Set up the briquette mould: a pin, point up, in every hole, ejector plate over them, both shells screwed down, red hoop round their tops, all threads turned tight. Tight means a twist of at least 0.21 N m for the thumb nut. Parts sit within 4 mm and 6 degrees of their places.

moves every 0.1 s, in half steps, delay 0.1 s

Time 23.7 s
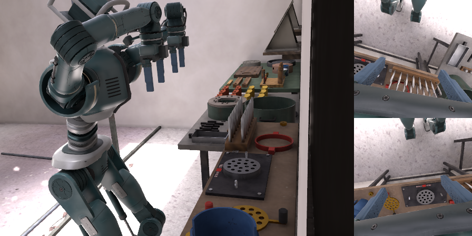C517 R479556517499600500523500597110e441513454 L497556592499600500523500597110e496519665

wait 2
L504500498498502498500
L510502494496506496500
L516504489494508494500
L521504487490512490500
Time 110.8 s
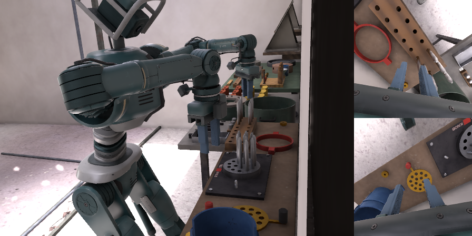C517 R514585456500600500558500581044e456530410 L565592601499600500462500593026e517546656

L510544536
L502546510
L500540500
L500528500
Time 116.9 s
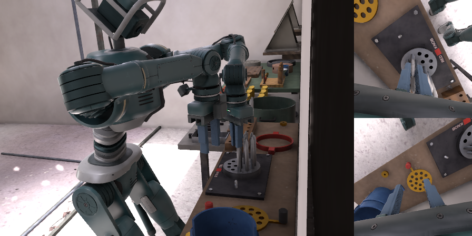C517 R514585456500600500558500581044e456530410 L538602499499600500455500589011e549538573

L500502500500500500504
hold
hold
hold
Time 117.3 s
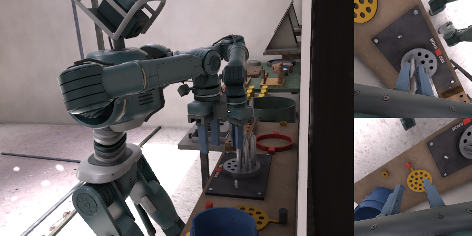C517 R514585456500600500558500581044e456530410 L538602499499600500455500589015e549538573

hold
L500486500
L500468500
L500454502
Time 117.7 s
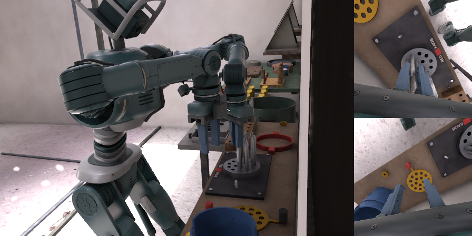C517 R514585456500600500558500581044e456530410 L538600499499600500455500589015e549538573

L500448508500500500511
L508458538500504500500
L513476574500508500500
L516490597500512500500
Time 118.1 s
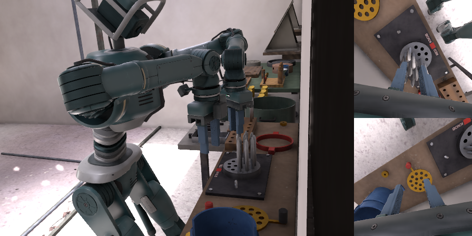C517 R514585456500600500559500581044e456530410 L539590508500600500458500591026e549532582

L516498605502514500500e502496602
L516500603502514500500e494498600
L516502603502514502500
L516502605502516502500
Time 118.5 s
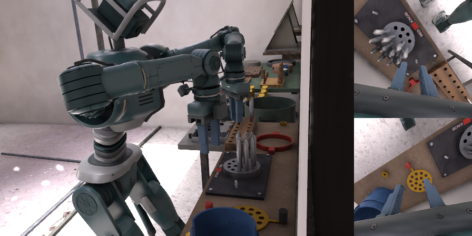C517 R514585456500600500558500581044e456530410 L543590531500600500468500595026e549533605

L518502605500516500500
L516502603500514500500
L516502605502514500500
L516500605502514500500e448514594
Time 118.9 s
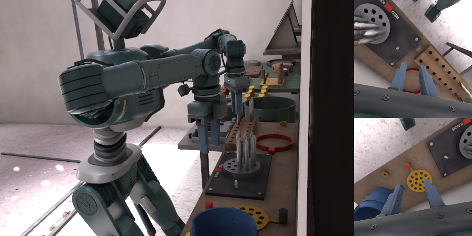C517 R514585456500600500558500581044e456530410 L546591551499600499478500598026e544536624

L516500605502514500500e442516587
L516500605502514500500e435522583
L516502605502516502500e433524573
L516502603502516500500
